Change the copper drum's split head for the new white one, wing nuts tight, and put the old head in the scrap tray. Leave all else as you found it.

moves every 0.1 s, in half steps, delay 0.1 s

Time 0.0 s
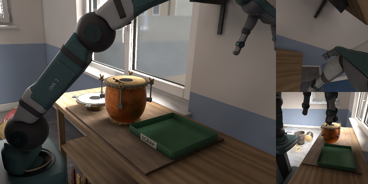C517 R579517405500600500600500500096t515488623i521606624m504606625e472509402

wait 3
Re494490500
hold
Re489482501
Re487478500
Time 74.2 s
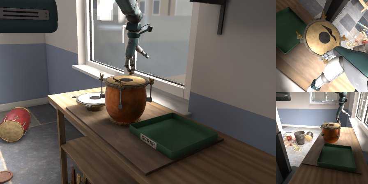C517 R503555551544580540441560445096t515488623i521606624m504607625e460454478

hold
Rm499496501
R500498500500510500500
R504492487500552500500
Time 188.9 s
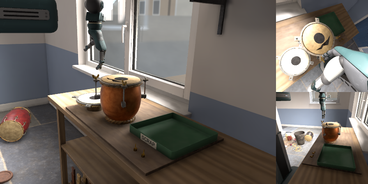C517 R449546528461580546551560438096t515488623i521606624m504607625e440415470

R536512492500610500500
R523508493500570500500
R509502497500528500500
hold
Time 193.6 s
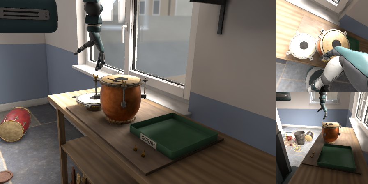C517 R441548523441580490579560514096t515488623i521606624m505606625e439416472

hold
hold
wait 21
Ri499500500m499495500
Ri497500500m499471496
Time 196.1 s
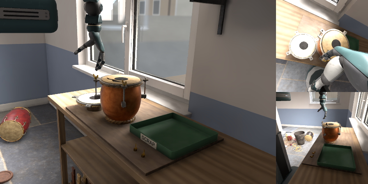C517 R441548523441580490579560513096t515488623i521606624m505606625e439416472

Ri495500500m500446476
Rm502447458
Ri497500500m503468455
Rm502489471
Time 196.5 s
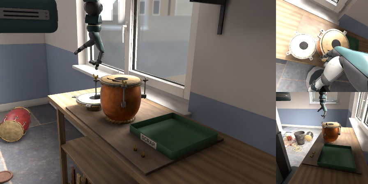C517 R441548523441580490579560513074t515488623i516604624m505549595e439416472

hold
Rm500499496
R502500501502498501500t500508501i499496501
R509502497516474496500t500516501i499489502
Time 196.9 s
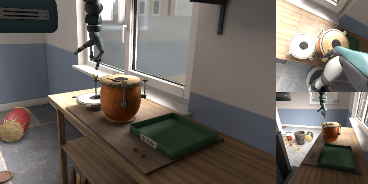C517 R441548523441580490579560513072t515488623i516605624m506544575e439416472

R517506491531444489500t500516498i500484499
R521510488537428480500t500514492i500486496
R521514488538426472500t501514483i500489489
R521520488537426468500i501488484
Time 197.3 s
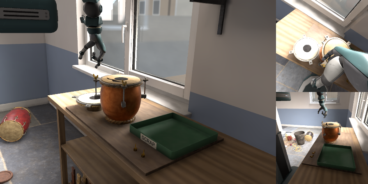C517 R445550522451586487573549549045t515506622i515589624m506544574e440414470

R521526488535428461500t501511490i501489487
R521534488533430454500t501511496i502490493
R518536489532436451500t501510499i501491498
R513524491521458467500t500503499i501494499
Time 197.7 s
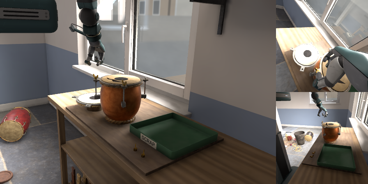C517 R450555520484598492544514589024t517520607i516575608m506544574e442416471

R505508497509484486500i501495500
Ri500497500
R500500500500500500500t500500501
Rt501503500
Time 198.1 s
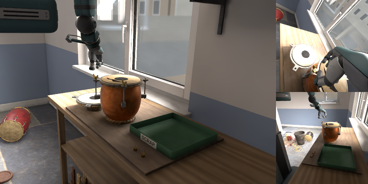C517 R452559519500600500527500596017t517523606i517568608m506543574e443420473

Rt500502500
Rt500503499i501496499m500500499
Rt500502500i500499500m501500500
Rt500503499i500497499
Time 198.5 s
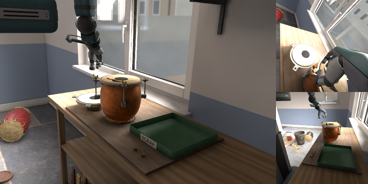C517 R452559519500600500527500596013t517526606i518566607m506543574e443420473

Rt500501500i499501500m500500501
R500502500i500501500
R500518500
R500536500
R500542500
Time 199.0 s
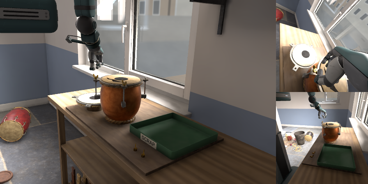C517 R452560519500600500527500596012t517527606i517566607m506543574e443421473

R500536500
R499526498
R501518498
R500512500
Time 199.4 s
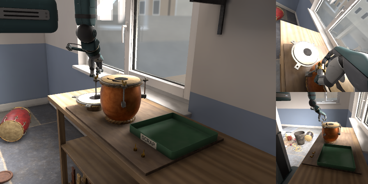C517 R452568519500600500527500596012t517527606i518566607m506543574e444428477

hold
hold
R501500498
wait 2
Rt500504500i500496500
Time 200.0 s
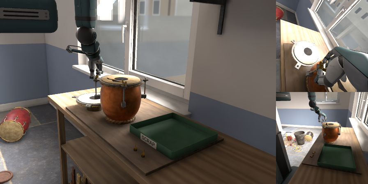C517 R452569519500600500527500596012t517527606i518566607m506543574e444429478

hold
Rt500504500i500495500
Rt501503500i501495500
Ri501495500
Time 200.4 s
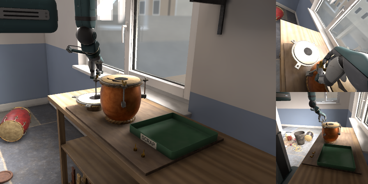C517 R452569519500600500527500596006t517531606i518562608m506543574e444429478

Rt500502500i500495500
Rt500502500i500495500
Rt500499500i500499500
Rt500501499i500498498m500500498
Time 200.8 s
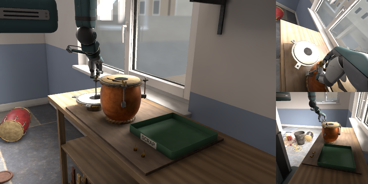C517 R452569519500600500527500596003t518533607i518558608m506543574e444429478

Rt501504498i501496497m500500497
Rt501505498m500500497
Rt500506498i501494498m500500497
Rt500505498i501494497m500500497
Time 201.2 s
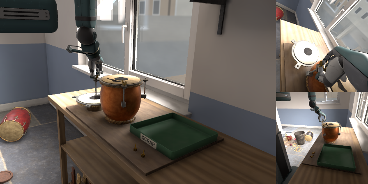C517 R452569519500600500527500596002t518534606i519558608m506543571e444429478

Rm500500497
Rm500500497
Rm500500497
hold
R500496500m500500497
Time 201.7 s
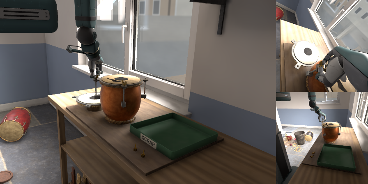C517 R452569519500600500527500596002t518534606i518558608m506543567e444429478

R500492500
R500486500
R500478500m500501498
R500468500
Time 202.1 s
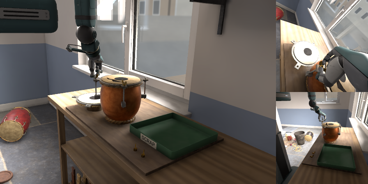C517 R452567519500600500527500596002t518534606i518558608m506543564e444427476

R500464500
R500474500
R500488500
hold
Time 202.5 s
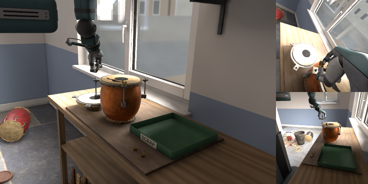C517 R452561519500600500527500596002t518534606i518558608m506544563e443422474

hold
R542498467500512500500
R584494432500524500500
R600492412500530500500
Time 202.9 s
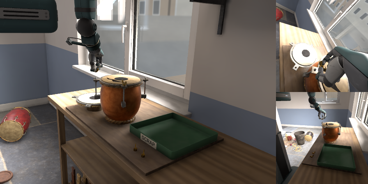C517 R457561515500600500533500594002t518534606i518558608m506544563e449421471

R598492407500532500500
R591494400500532500500
R585494394498534499500
R578494388498534499500
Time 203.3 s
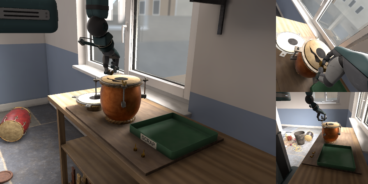C517 R474559498500600500551500586002t518534606i518558608m506544563e460419465

R572496382500534500500
R562508379501534498500
R550528384498532499500
R535566408498526499500
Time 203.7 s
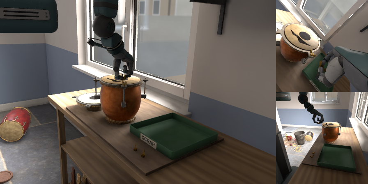C517 R489560472500600501573500569002t518534606i518558608m506544563e477420452

R522600436498518499500
R513622466
R506630487
R502632494
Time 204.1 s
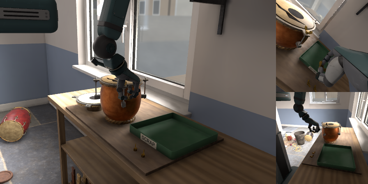C517 R493578461499600500580501561002t518534606i518558608m506544563e488439452

R499628496
R501622498
R500612500
R500590500
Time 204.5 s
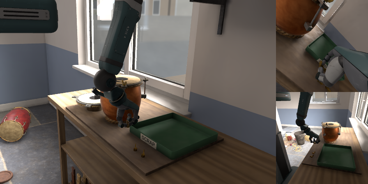C517 R493605460500600499580501561002t518534606i518558608m506544563e491467454

R498564499
R501538498
R501520498
R500510500
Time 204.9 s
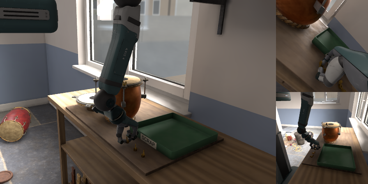C517 R493620460500600499580501561002t518534606i518558608m506544563e489481453

hold
hold
hold
Rt500502499i501497498
Rt500501500i500499500
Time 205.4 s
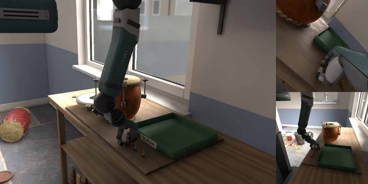C517 R493621460500600499580500561002t518534606i518558608m506544563e489483453

Rt500498500i500502500
Rt500495501i499504500
Rt500492501i499509499m500499503
Rm500500506
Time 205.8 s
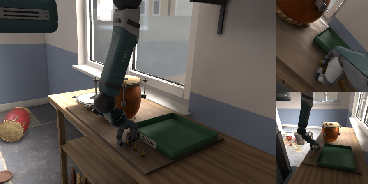C517 R493621460500600499580500561007t518531607i518560608m506544563e489483453

Rt499498500m500498507
Rt500501499i500501500m500500506
Rm500500505
Rm500501504
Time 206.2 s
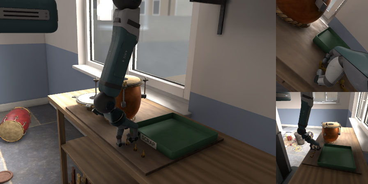C517 R493621460500600499580500561013t517527607i517567607m506543571e489483453

hold
hold
R500496500
R500488500
R500474500
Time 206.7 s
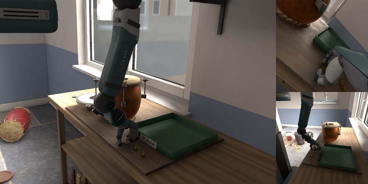C517 R493621460500600499580500561013t518527606i517567608m506544574e489482453

R502456501
R502426501
R502392501
R500370500
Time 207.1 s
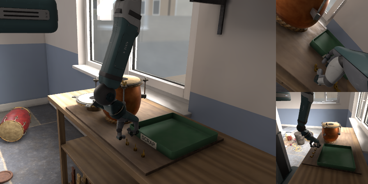C517 R493611460500600499580500561013t518527606i517567608m506544574e491473454

R500362500
R499362502
R501362504
R499372523500496500500
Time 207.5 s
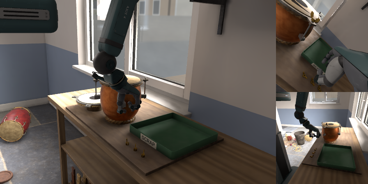C517 R493583460500600500580500561013t518527606i517567608m506544574e489445453

R497388551500488500500
R491418583500480500500
R484456606500474500500
R476486620500472500500
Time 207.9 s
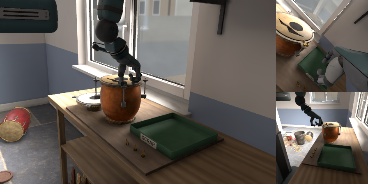C517 R492559473500600500573500569013t518527606i517567608m506544574e474418453

R469500622499472502500
R471502596500480500500
R481502549502490501500
hold
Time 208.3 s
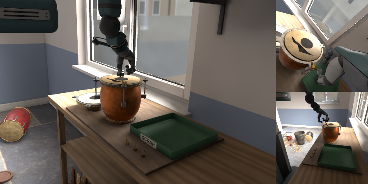C517 R488559493500600499561500580013t518527606i517567608m506544574e467418460

R498500501
hold
hold
R500520500
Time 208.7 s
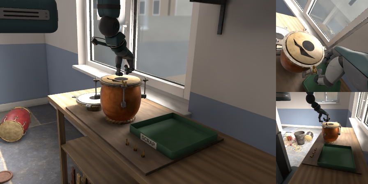C517 R487559495500600500560500580013t518527606i517567608m506544574e466419461

R501538498
R501542498
R500534500
R500524500
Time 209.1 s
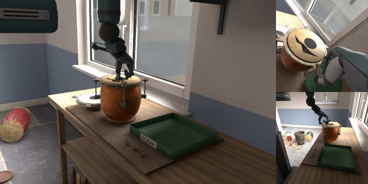C517 R487565495500600500560500580013t518527606i517567608m506544574e468424463

R500518500
R500510500
R500506500
hold
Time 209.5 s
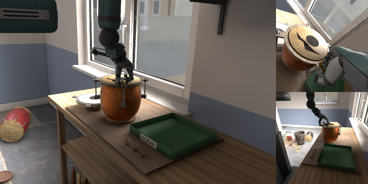C517 R487569495500600500560500580013t518527606i517567608m506544574e469428465

hold
hold
Rt500505500i500495500
hold
Rt500504500
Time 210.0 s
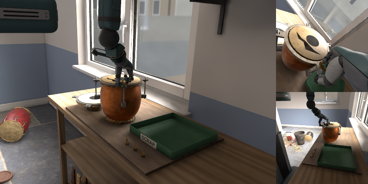C517 R487569495500600500560500580012t518528606i517566608m506544574e469429465

Rt500502500i501495500
Ri501495500
Rt500498500i501495500
Rt500496500i501495500
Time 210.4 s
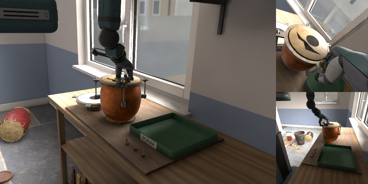C517 R487569495500600500560500580004t518532607i519559608m506544574e469429465

Rt500500499i500499499
Rt500504499i500498499m500500499
Rt500507498i500497497m500500497
Rt500504499i500498499
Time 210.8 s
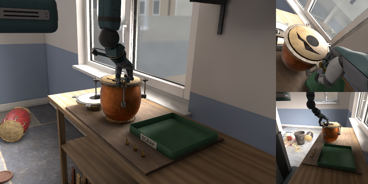C517 R487569495500600500560500580003t518532606i519557608m506544573e469429465

Rt500504499i500496498m500500497
Ri501495498m500500497
Rm500500497
Rm500500497
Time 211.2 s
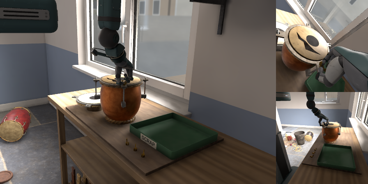C517 R487569495500600500560500580002t518533606i518558608m506544570e469428465

hold
Rm500500497
hold
R500498500
R500494500m500500497
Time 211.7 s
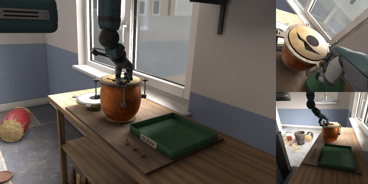C517 R487569495500600500560500580002t518533606i519557608m507544565e469428465

R500488500
R501482498
R501474498
R500464500
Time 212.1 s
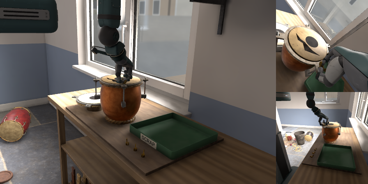C517 R487567495500600500560500580002t518534606i519557608m507544563e469426464

R500468500
hold
hold
R500500500
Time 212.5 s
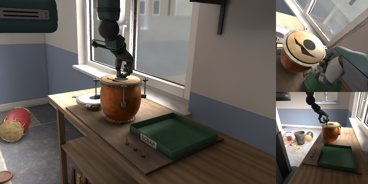C517 R487561495500600500560500580002t518534606i519557608m507544563e467421462

hold
R500494473500504500500
R502488425500512500500
R501500396500518500500
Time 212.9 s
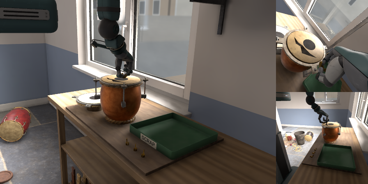C517 R487560491500600500562500579002t518534606i519557608m507544563e469419459

R497526394500518500500m500501500
R496562419500514500500t500504498i501494496
R498596453498508499500
R500616479
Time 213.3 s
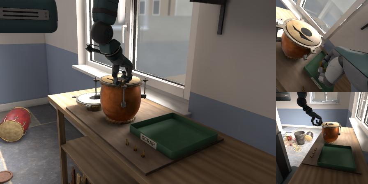C517 R486568472500600500570500571002t518534606i518557608m507545563e479432459

R500622492i501493496
R501620498
R500620500
R500614500
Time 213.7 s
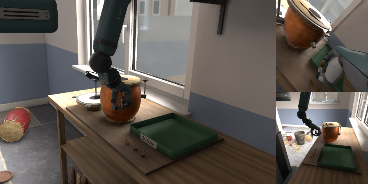C517 R486591470500600500571500571002t518534606i518557608m507545563e483453462

R501606498
R501590498
R499568498
R498544499
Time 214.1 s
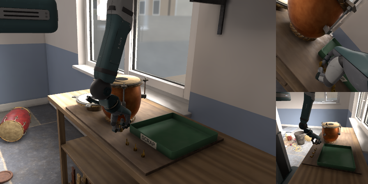C517 R486614470500600499571500571002t518534606i518557608m507545563e483475462

R500526500
R500514500t499502499i501495497
R500506500t499501500i501496498m500500501
R500504500m500500502
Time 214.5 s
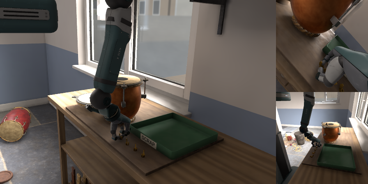C517 R486621470500600500571500571003t518534606i518557608m507545563e482482461

Rm500499503
Rt500501499
hold
hold
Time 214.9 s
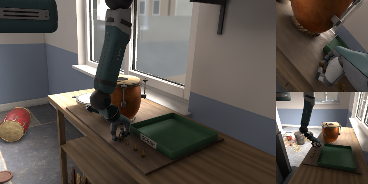C517 R486621470500600500571500571002t517533607i519557608m507544566e482482461

Ri500498499
Rt499500500i500499500
Rt500498500i500502500
Rt500495501i500504500
Rt500491500i499511499m500500502
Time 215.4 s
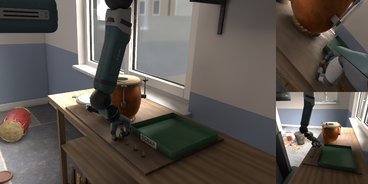C517 R486621470500600500571500571005t517531607i519559608m507544566e482482461

Rm500500505
Rt500497499i499506499m500500506
Rt500501500m500500505
Rt500502500m500500504
